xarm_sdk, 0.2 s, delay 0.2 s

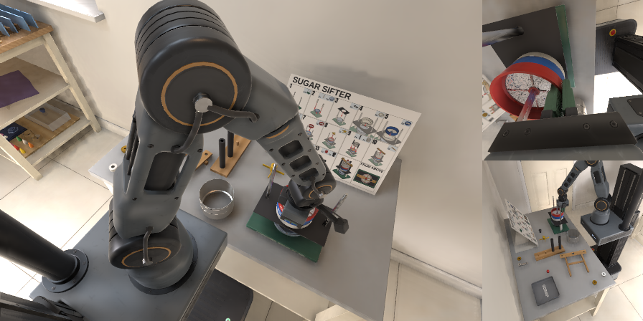R 294 -233 155, 3 1 -100, -100 3 -3, 5. Base. Camera -36 -217 741, 57 25 -78, 45 -89 5
arm.set_servo_cartesian([293.8, -233.3, 154.9, -178.2, 0.5, -91.6])
arm.set_gripper_position(45)
base.move(0.0, 0.0, 0.0)

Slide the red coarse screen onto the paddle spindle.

arm.set_servo_cartesian([293.7, -233.2, 154.6, -178.2, 0.5, -91.6])
arm.set_gripper_position(379)
